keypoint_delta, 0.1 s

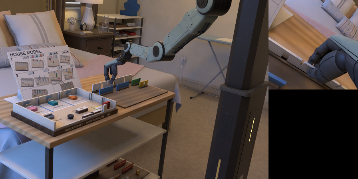R -94 600 2043, 0 100 0, -80 0 60, 0, tips 20 46 148, 31 65 150, 8 66 149, -13 50 70. Base. Camera 658, 3 30 95, 100 -10 0

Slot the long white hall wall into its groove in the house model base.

R500484500504499497497500503t503523491i497488495m499489494r500501498 B500500500
